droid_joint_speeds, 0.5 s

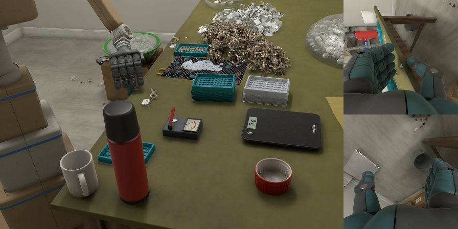R joints 51 12 44 14 -94 -85, 661 -241 872, 0 0 -100, 0 100 0, 156, tips 0 -96 181, 43 93 184, 14 93 184, -14 93 184, -43 93 184. L joints -51 30 83 157 -45 -145, 128 412 749, 86 -28 -42, -39 16 -91, 34, tips 0 32 180, 43 -28 183, 14 -28 183, -14 -28 183, -43 -28 183. Torso joints 593. Camera 1270 36 1413, -75 35 -56, 47 88 -7

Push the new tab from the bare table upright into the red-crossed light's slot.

[0.00, 0.00, 0.00, 0.00, 0.00, 0.00, 0.00, 0.000, 0.000, 0.000, 0.000, 0.000, 0.000, 0.000, 0.000, 0.000, 0.000, 0.000, 0.000, 0.000, 0.000, 0.000, -0.06, 0.00, 0.24, -0.06, 0.17, 0.09, 0.79, 0.000, 0.000, 0.000, 0.000, 0.000, 0.000, 0.000, -0.001, -0.001, 0.000, -0.001, -0.001, 0.000, 0.000, 0.000, 0.000]
